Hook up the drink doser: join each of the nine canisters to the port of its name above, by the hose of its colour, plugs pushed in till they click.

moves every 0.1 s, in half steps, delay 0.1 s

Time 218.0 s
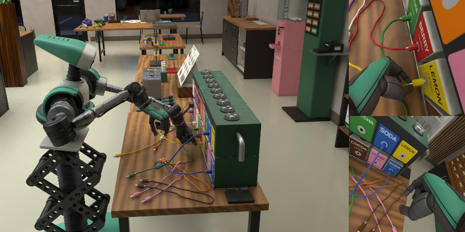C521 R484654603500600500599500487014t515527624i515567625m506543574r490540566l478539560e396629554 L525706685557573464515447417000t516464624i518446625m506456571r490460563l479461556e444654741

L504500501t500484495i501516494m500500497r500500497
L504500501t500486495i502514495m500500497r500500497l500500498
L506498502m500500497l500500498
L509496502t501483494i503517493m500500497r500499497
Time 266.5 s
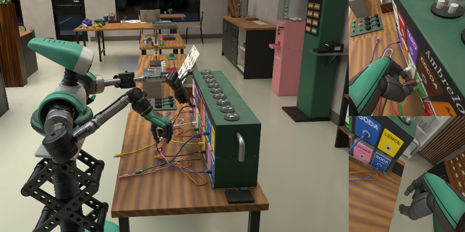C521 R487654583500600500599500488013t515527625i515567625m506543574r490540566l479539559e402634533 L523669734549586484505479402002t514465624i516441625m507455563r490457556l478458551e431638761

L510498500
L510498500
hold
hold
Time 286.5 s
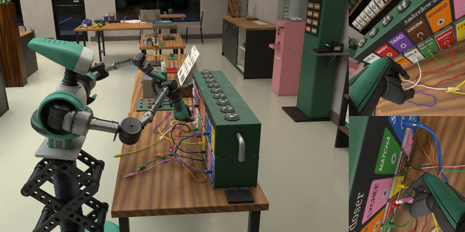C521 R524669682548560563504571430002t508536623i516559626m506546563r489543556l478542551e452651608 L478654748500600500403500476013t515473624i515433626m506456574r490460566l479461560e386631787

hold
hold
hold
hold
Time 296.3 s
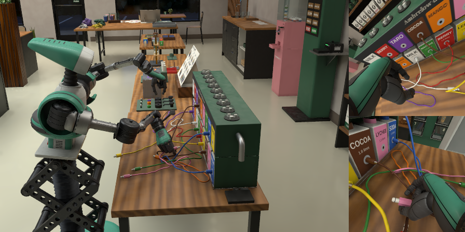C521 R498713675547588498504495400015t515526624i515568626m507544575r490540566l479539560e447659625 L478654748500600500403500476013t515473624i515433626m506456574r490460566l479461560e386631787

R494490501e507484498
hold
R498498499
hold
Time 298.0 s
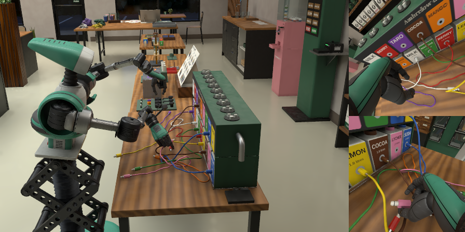C521 R494707681546588509528495404020t515522624i515570626m507544575r490540566l479539559e449656620 L478654748499600500403500476013t515473624i515433626m506456574r490460566l479461560e386631787

R500500500512494502500t500502500i500498500
R500502497522488502500t500503500r501500500
R499502494532484503500t500506499i500494499m500500499r501500499
R498502496537480505500t501513497i502488497m500500497r500500497l500500498
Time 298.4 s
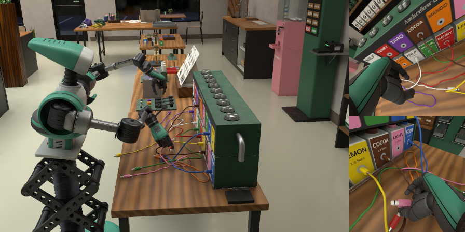C521 R494707681545587519533504406017t515524625i515568626m507544575r490540566l479539559e450658612 L478654748500600500403500476013t515473624i515433626m506456574r490460566l479461560e386631787

R498500496540478508500t501520494i503481494r500500497l501500497
R498496496542478509500t501516495i502485495m500500497r500500497
R498494496541478510500t501517494i502485494m500500497r500500497l501501497
R499492494539478512500t499509498i500495499m500500497r500500497e479528422
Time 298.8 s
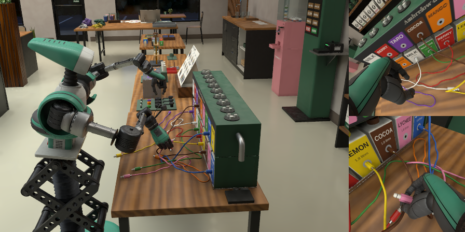C521 R493707682535579549545532417000t518539621i518551621m507544571r490540563l479539557e449661596 L478654748500600500403500476013t515473624i515433626m506456574r490460566l479461560e386631787

R499490494534480512500t496488504i497514505m499499504r500500503l500500502e477526437
R498486496528484510500t496485505i498514505l500499503
R497480500t496483504m500499504
R494480501506498502500t497489502m500500501r500500504l500500502
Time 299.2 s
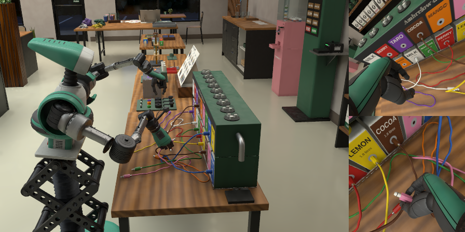C521 R492704682522568569551552432009t515529625i516562625m506543574r490540564l479539558e445664585 L478654748500600500403500476013t515473624i515433626m506456574r490460566l479461560e386631787

Rt500500499i499502500r500500502
Rt501505499
Rr500500499
hold
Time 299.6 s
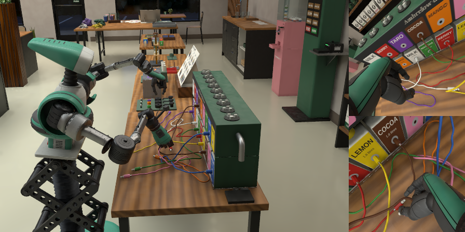C521 R492702682522568570551553432013t514527625i515565625m506543574r490540567l479539559e445664585 L478654748500600500403500476013t515473624i515433626m506456574r490460566l479461560e386631787

hold
hold
R500498500
R497490500496494499500t501499500i500502500
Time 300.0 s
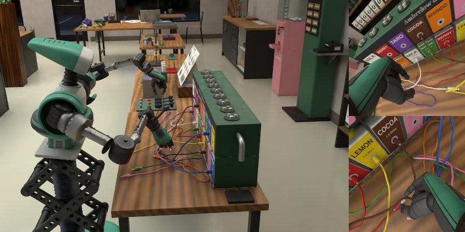C521 R492702682522568570551553432011t514528625i515565625m506543574r490540566l479539559e445664585 L478654748500600500403500476013t515473624i515433626m506456574r490460566l479461560e386631787

R493474502485482496500
R485464506475468492500
R474466510466458488500
R464476512463452482500e518458513
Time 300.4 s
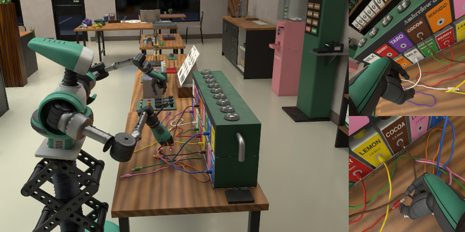C521 R490697682514575565563543436012t515528625i515566625m506543574r490540566l479539559e448659587 L478654748500600500403500476013t515473624i515433626m506456574r490460566l479461560e386631787

R457484514461448478500
R456494513462448474500
R456506513463448472500
R463516511469452472500
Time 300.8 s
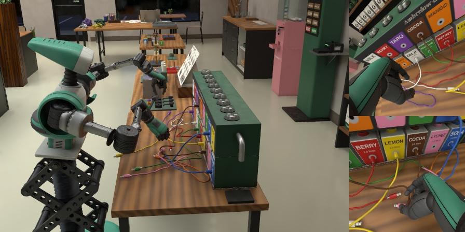C521 R480696685508590544590512459012t515528625i515566625m506543574r490540566l479539559e451652589 L478654748500600500403500476013t515473624i515433626m506456574r490460566l479461560e386631787

R472524508476460475500
R482524503486472483500e503490500
R492514501492486491500
hold
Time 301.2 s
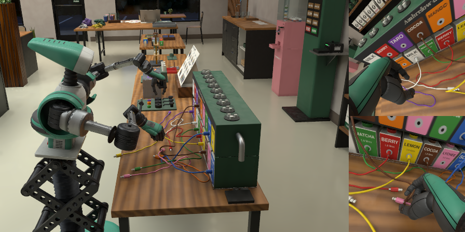C521 R476700685511593534597497478012t515528625i515566625m506543574r490540566l479539559e451650589 L478654748500600500403500476013t515473624i515433626m506456574r490460566l479461560e386631787

hold
R500500500502500501500
hold
hold
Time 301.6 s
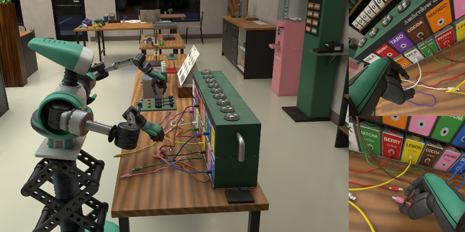C521 R476700685511593534598496478012t515528625i515566625m506543574r490540566l479539559e451650589 L478654748500600500403500476013t515473624i515433626m506456574r490460566l479461560e386631787

R516516508500504500500
R531534516500508500500
R532550511
R521552499500504500500
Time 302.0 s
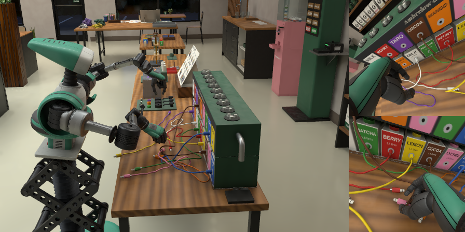C521 R481708687512593534597497475012t515528625i515566625m506543574r490540566l479539559e451653592 L478654748500600500403500476013t515473624i515433626m506456574r490460566l479461560e386631787

R508546491
R499532489
R497524487e498504493
R498520490
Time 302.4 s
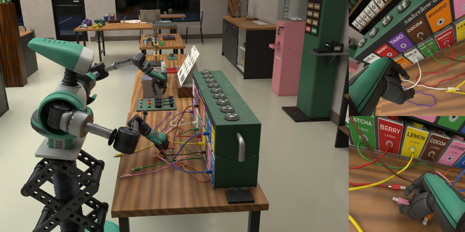C521 R481714685512593534597497474013t515528625i515566625m506543574r490540566l479539559e450656591 L478654748500600500403500476013t515473624i515433626m506456574r490460566l479461560e386631787

Rm500501500
hold
hold
hold
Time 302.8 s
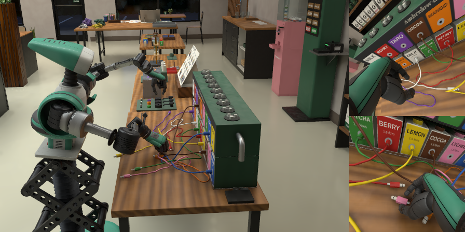C521 R481715685512593534597496474013t515527625i515567625m506544574r490540566l479539559e450657591 L478654748500600500403500476013t515473624i515433626m506456574r490460566l479461560e386631787

R497504500
R494508501t500504500i500497500
Rt499506500i500495500m500499500
Ri500495500
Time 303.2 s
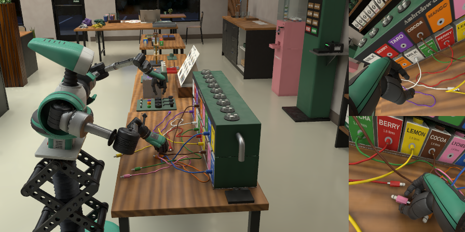C521 R481716685512593534597496474008t515531625i515564626m506544574r490540566l479539559e450657591 L478654748500600500403500476013t515473624i515433626m506456574r490460566l479461560e386631787

R500502500t499506500i500494500
Ri501494500
Rt500503499i500497499
Rt501516495i502485495m500500499r500500499l500500499
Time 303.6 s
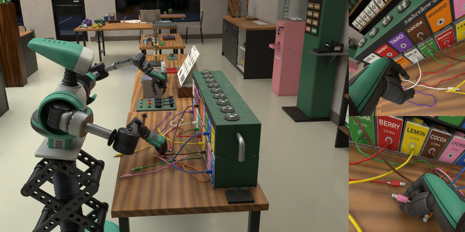C521 R481716685512593534597496474005t515532625i515561626m506543574r490540566l479539559e450657591 L478654748500600500403500476013t515473624i515433626m506456574r490460566l479461560e386631787

Rt503528489i505475489m500500497r500500497l500500497
Rt504535485i506468485
Rm500500497r500500497
Rm500500497r500500497l501501498
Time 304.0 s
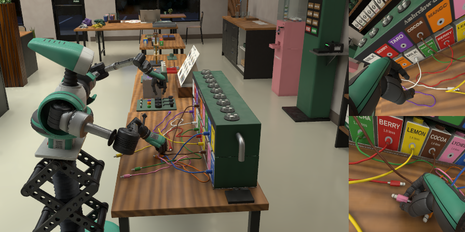C521 R481716685512593534597496474003t515534625i516559626m506544571r491540563l479539556e450657591 L478654748500600500403500476013t515473624i515433626m506456574r490460566l479461560e386631787

Rm500500497l501501498
Rm500500497r500500497l501501498
Rm500500497r500500497l500500498
hold
Rm500500497r499501497l500500498
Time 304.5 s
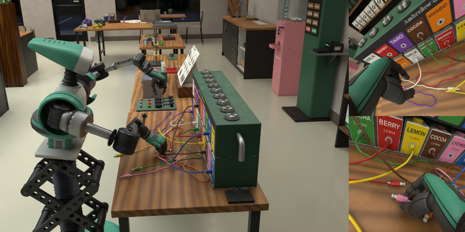C521 R481716685512593534597496474003t515534625i516559626m506544567r491540559l479540553e450657591 L478654748500600500403500476013t515473624i515433626m506456574r490460566l479461560e386631787

hold
hold
R500476500502504501500m500500497r500501499l500501499
R502450501502510504500
R510424503508526509500t503531487i505472487r500502499l500501499e510478513
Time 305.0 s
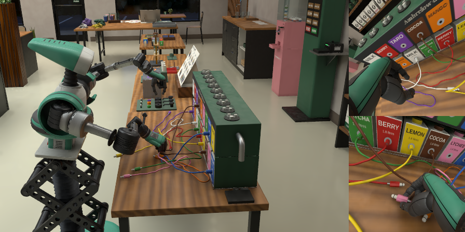C521 R481712685512593534596498471003t515534625i516559626m506544564r490541557l478541552e450656591 L478654748499600500403500476013t515473624i515433626m506456574r490460566l479461560e386631787

R515416504513540516500t502523492i503479492m500501498l500501499e509478523
R522414502516550518500t502519494i503483494e509482530
R524420502519552518500r500501499e507486532
R530430499520554517500t503522492i504479492
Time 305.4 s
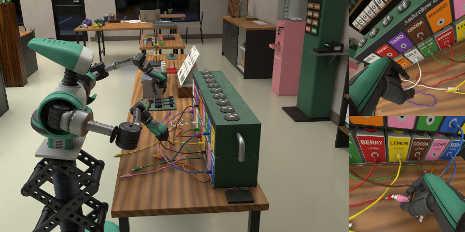C521 R485695685513591540582513444004t513535625i517560626m506545562r490543556l478542551e452652596 L478654748500600500403500476013t515473624i515433626m506456574r490460566l479461560e386631787

R534436497523554514500t503519493i502481493
R538442495522554511500
R540444492524554509500t505522492i501478491m500500501
R546444491525554508500t506525491i502475490e504486524
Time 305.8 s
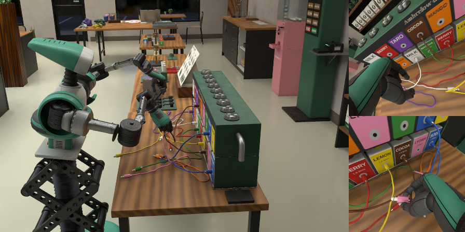C521 R493683685523585547554529421003t511535624i517560626m506545562r490543555l478542551e452652602 L478654748500600500403500476013t515473624i515433626m506456574r490460566l479461560e386631787

R550444490526554506500t507528489i504472488
R556446489526554503500t507530487i505470486
R561452489526552500500t509532485i503467483
R572462492523548498500
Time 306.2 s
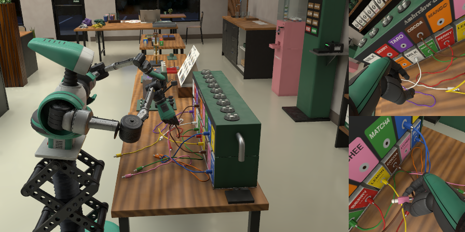C521 R507671682541576550517547414000t506537623i517560626m506545563r490543555l478542551e453649607 L478654748500600500403500476013t515473624i515433626m506456574r490460566l479461560e386631787

R579476495518540497500
R577488501511524496500
R564496504e501474527
R539498503
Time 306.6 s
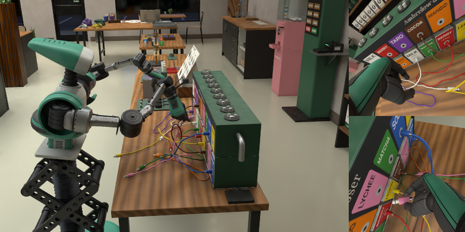C521 R520669682549573548505553415000t506537623i516560626m506545563r490543555l478542551e453645613 L478654748500600500403500476013t515473624i515433626m506456574r490460566l479461560e386631787

hold
R500498500500500500500
hold
R500498500
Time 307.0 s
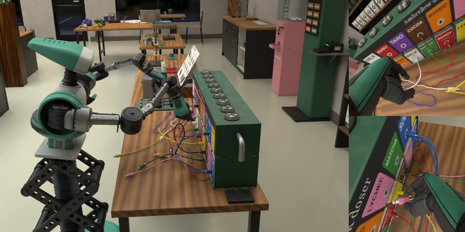C521 R522668682549572548505553415000t506537623i516560626m506545563r490543555l478542551e453643614 L478654748500600500403500476013t515473624i515433626m506456574r490460566l479461560e386631787

hold
R498500509
R492500525
R491498529e499484520
R497496516e501480508
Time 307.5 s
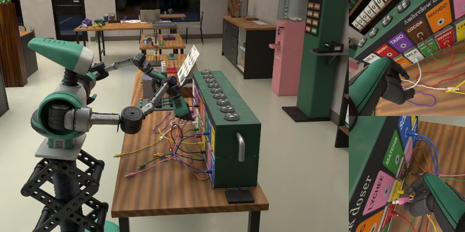C521 R521669686549572548505553415000t506537623i516560626m506545563r490543555l478542551e453642617 L478654748500600500403500476013t515473624i515433626m506456574r490460566l479461560e386631787

R506496492e502486491
R512498473e504498477
R510500469e505502475
R505500481
